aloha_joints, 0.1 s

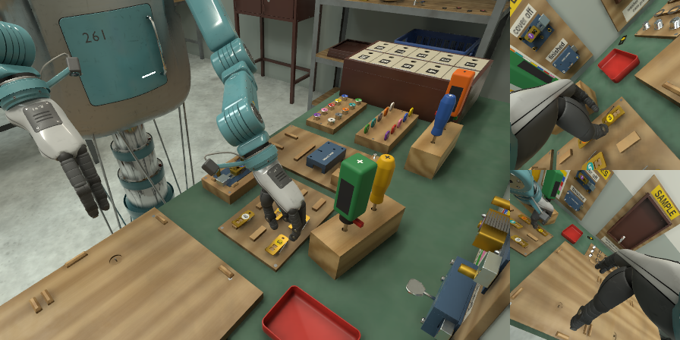R joints 29 36 -27 135 25 -104 43, 424 -209 1005, 0 0 -100, 100 0 0, 96, tips 15 -12 123, 21 106 124, 4 106 125. L joints 46 0 -46 62 -2 -66 51, 602 53 847, 4 1 -100, -99 -11 -4, 17, tips 15 -24 124, 15 -69 126, 6 -43 74. Torso joints 364. Base. Camera 884 -252 1317, -60 51 -61, 67 75 -3
[0.799, 0.005, -0.797, 1.087, -0.031, -1.155, 0.896, 0.18, 0.015, -0.024, 0.124, 0.015, -0.069, 0.126, 0.006, -0.043, 0.074, 0.501, 0.622, -0.464, 2.352, 0.431, -1.807, 0.759, 1.00, 0.015, -0.012, 0.123, 0.021, 0.106, 0.124, 0.004, 0.106, 0.125, 0.364, 0.000, 0.000, 0.000]

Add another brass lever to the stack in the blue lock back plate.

[0.796, -0.001, -0.799, 1.061, -0.038, -1.131, 0.902, 0.18, 0.015, -0.025, 0.124, 0.015, -0.069, 0.125, 0.006, -0.043, 0.074, 0.501, 0.622, -0.464, 2.352, 0.431, -1.806, 0.759, 1.00, 0.015, -0.012, 0.123, 0.021, 0.106, 0.124, 0.004, 0.106, 0.125, 0.364, 0.000, 0.000, 0.000]
